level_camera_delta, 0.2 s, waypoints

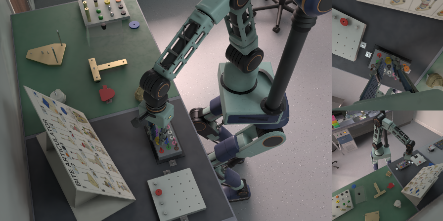R -43 1065 674, -1 100 0, -85 0 53, 25. Base. Camera 1138, -1 80 60, 100 1 0

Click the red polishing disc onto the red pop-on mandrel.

R500478488500499500500 B500500500
